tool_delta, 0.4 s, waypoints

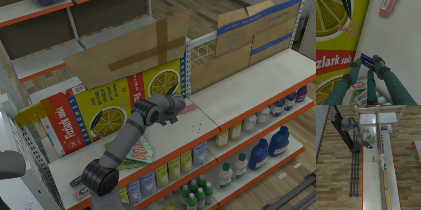R -72 1133 1091, -30 82 49, 95 28 10, 36. Base. Camera 1227, -5 69 72, 100 7 0

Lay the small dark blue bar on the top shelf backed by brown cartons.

R500500500500500500499 B500482500
